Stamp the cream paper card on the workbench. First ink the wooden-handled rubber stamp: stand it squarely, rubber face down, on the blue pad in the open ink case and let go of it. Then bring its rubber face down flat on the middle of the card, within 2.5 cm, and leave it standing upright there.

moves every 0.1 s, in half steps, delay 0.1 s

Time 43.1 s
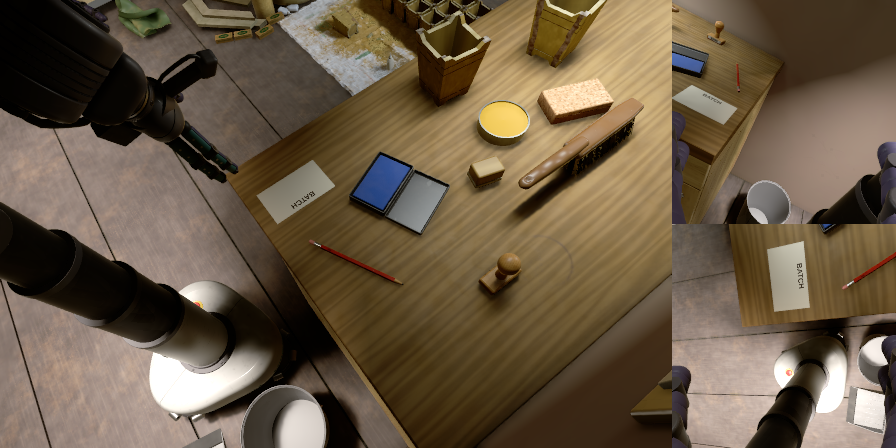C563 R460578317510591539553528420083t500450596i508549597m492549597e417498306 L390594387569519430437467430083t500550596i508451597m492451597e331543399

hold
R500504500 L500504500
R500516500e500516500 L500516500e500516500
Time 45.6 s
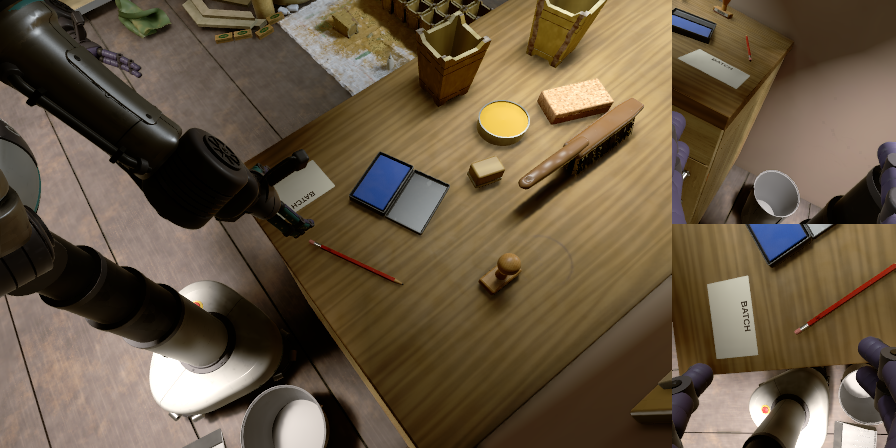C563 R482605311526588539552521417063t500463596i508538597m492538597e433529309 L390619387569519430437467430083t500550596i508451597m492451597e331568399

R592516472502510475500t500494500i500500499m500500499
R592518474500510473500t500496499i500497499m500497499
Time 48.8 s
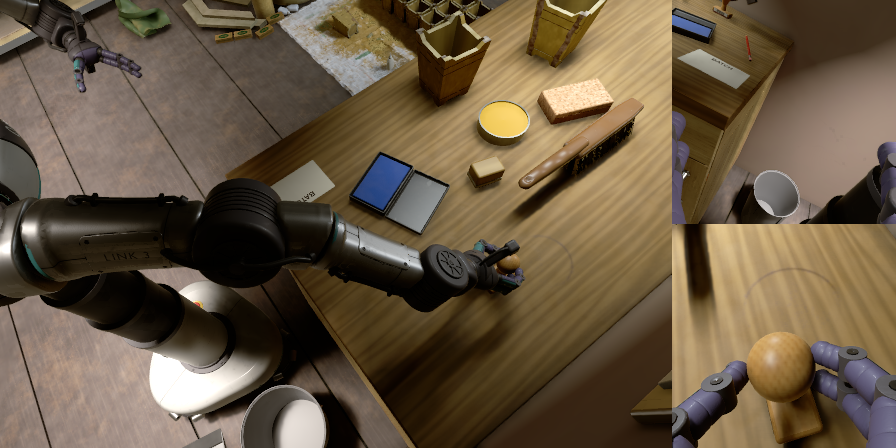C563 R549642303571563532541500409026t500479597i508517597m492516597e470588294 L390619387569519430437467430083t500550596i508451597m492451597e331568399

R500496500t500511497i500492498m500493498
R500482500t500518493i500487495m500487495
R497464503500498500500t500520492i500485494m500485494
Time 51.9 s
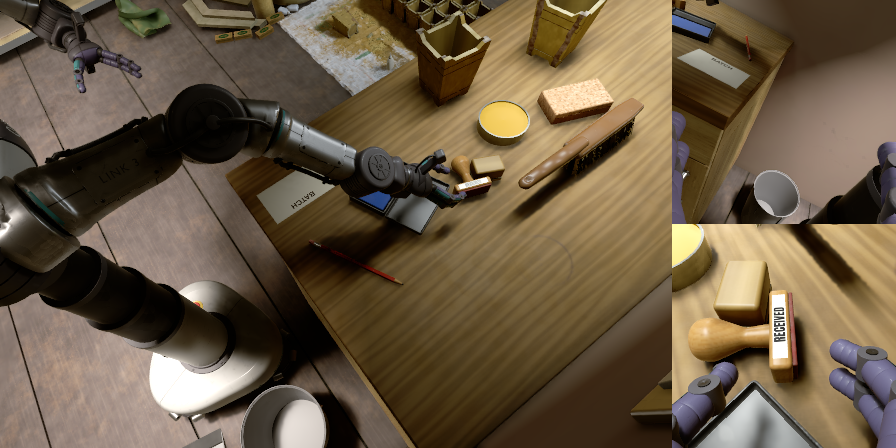C563 R534644340579557521525500403042t500473596i508526597m492526597e455587327 L390619387569519430437467430083t500550596i508451597m492451597e330568399

hold
hold
R506510501t500502500i500498500m500498500
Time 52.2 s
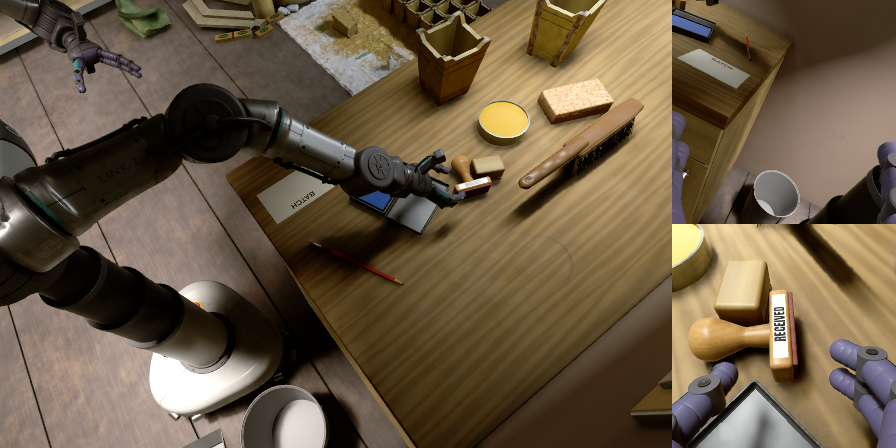C563 R534644340579557521525500403042t500473596i508526597m492526597e455587327 L390619387569519430437467430083t500550596i508451597m492451597e330568399

R511522502t500505500i500495500m500495500
R515528504
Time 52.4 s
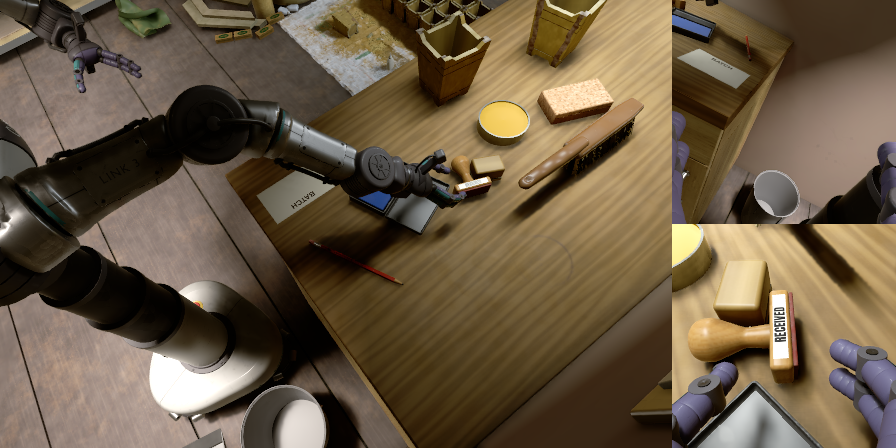C563 R535646340579557521525500403040t500474596i508525597m492525597e456590326 L390619387569519430437467430083t500550596i508451597m492451597e330568399

R515530504t500505500i500495500m500495500
R512528505498498500500i500497499m500497499
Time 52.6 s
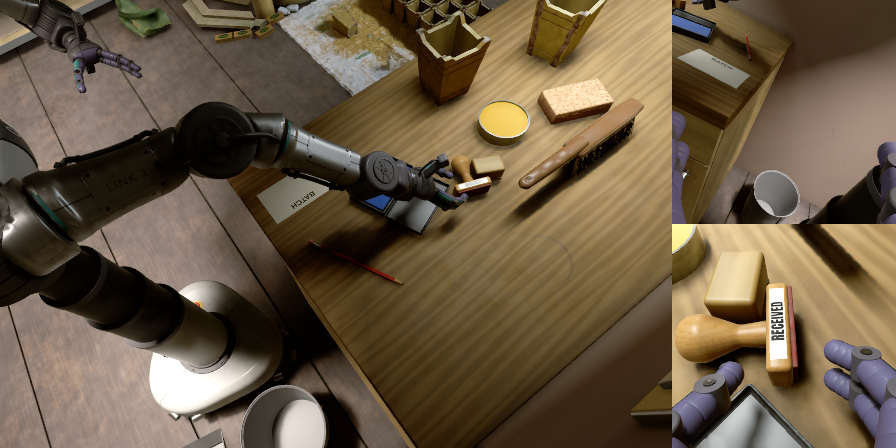C563 R537649340579557521525500403034t500477596i508522597m492522597e458595322 L390619387569519430437467430083t500550596i508451597m492451597e330568399

R513518503500500500500t500510498i500492498m500492498
R510504500t500501500i500499500m500499500
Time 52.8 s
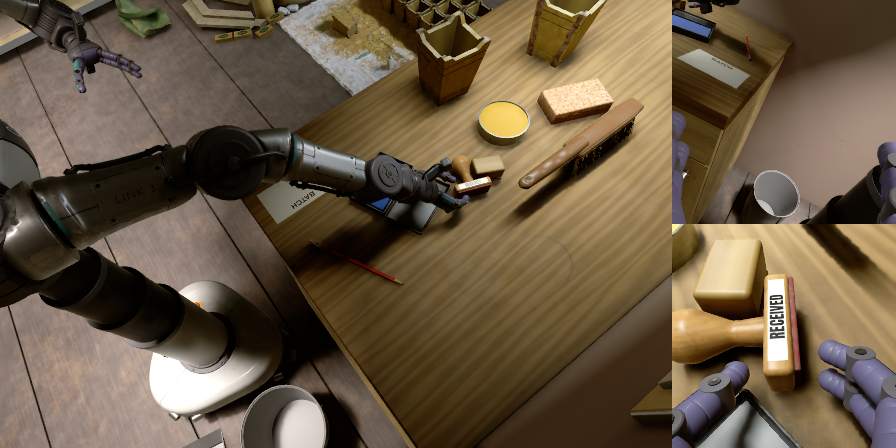C563 R538652341579558521526500403029t500479596i508520597m492520597e460599318 L390619387569519430437467430083t500550596i508451597m492451597e330568399

R504498499
hold
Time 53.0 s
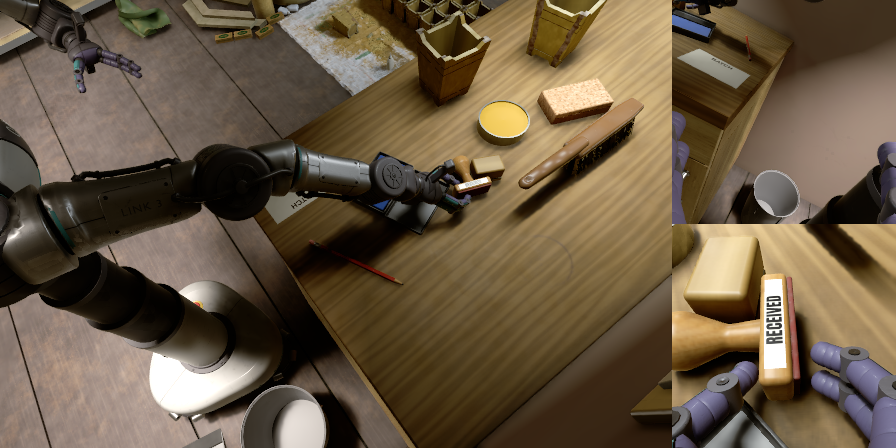C563 R539652341579557520525500403024t500482595i508518596m492518596e460599317 L390619387569519430437467430083t500550596i508451597m492451597e330568399

hold
Rt500501500i500498500m500498500
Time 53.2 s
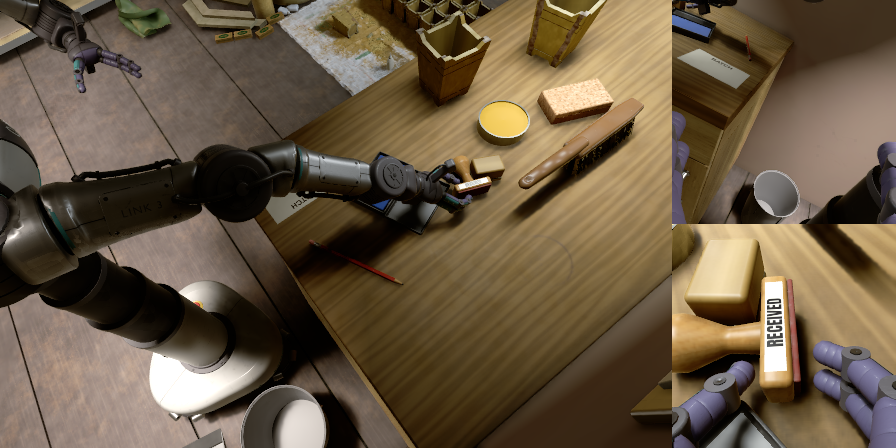C563 R539652341579557520525500403027t500480596i508519597m492519597e460599317 L390619387569519430437467430083t500550596i508451597m492451597e330568399

Rt500505500i500495500m500495500
hold
Rt500504500i500495500m500495500
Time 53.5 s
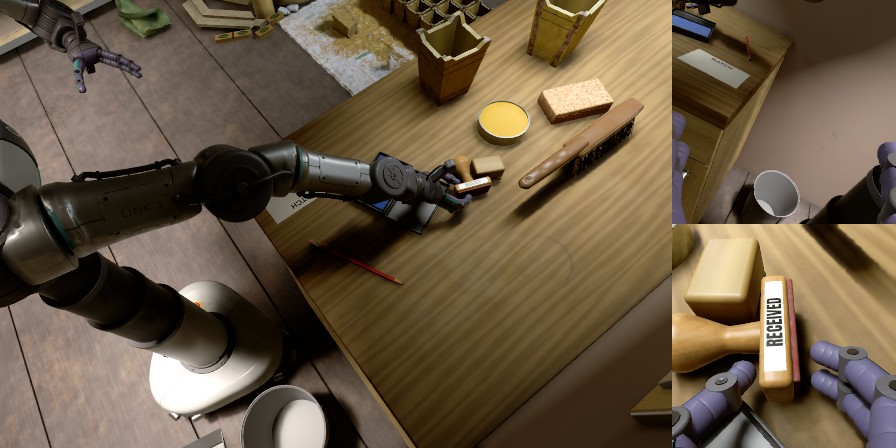C563 R539652341579557521525500403021t500484596i508516597m492516597e460599317 L390619387569519430437467430083t500550596i508451597m492451597e330568399

Rt500504500i500495500m500495500
Rt500504500i500495500m500495500
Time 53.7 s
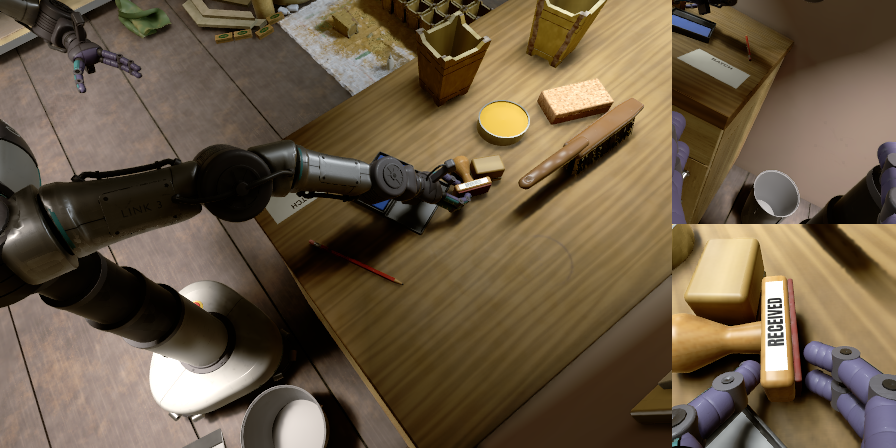C563 R539652341579557521525500403016t500485596i508513597m492513597e460599317 L390619387569519430437467430083t500550596i508451597m492451597e330568399

Rt500504500i500495500m500495500
Rt500503499i500497499m500497499
Rt500510496i500492497m500492497
